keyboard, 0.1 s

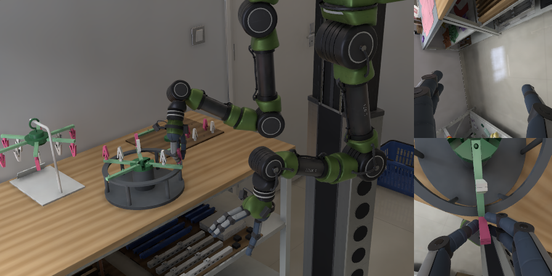R -143 809 1648, 1 100 10, 25 -10 96, 5, tips 0 -12 144, 12 11 146, -12 10 146. L 29 831 1161, -63 71 -31, 63 71 31, 126, tips 0 75 145, 12 -74 147, -12 -74 147. Base. Camera 955, -2 41 91, 100 5 0

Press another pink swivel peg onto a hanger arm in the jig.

R> f2 x5
